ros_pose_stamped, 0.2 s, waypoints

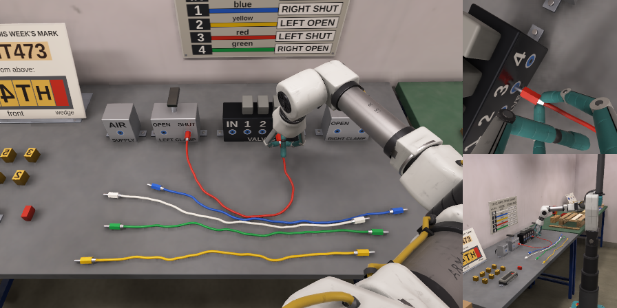R 623 -396 900, 38 -5 -92, -92 12 -38, 35, tips 0 53 154, 9 4 200, -9 4 200. Base. Camera 40 -193 1594, 62 -7 -78, -13 -99 -2
pose: {position: {x: 0.6226, y: -0.3957, z: 0.9000}, orientation: {x: -0.647, y: 0.737, z: -0.145, w: 0.129}}
gripper: {position: 0.0353}
thumb: {thumb_x: 0.0000, thumb_y: 0.0532, thumb_z: 0.1541}
index: {index_x: 0.0086, index_y: 0.0037, index_z: 0.1998}
middle: {middle_x: -0.0086, middle_y: 0.0041, middle_z: 0.1999}
base: {forward: 0.0000, left: 0.0000, turn_left: 0.000}

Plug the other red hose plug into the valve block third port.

pose: {position: {x: 0.6348, y: -0.3940, z: 0.9062}, orientation: {x: -0.647, y: 0.737, z: -0.146, w: 0.130}}
gripper: {position: 0.0225}
thumb: {thumb_x: 0.0000, thumb_y: 0.0533, thumb_z: 0.1545}
index: {index_x: -0.0026, index_y: 0.0026, index_z: 0.1965}
middle: {middle_x: 0.0012, middle_y: 0.0026, middle_z: 0.1964}
base: {forward: 0.0000, left: 0.0005, turn_left: 0.000}
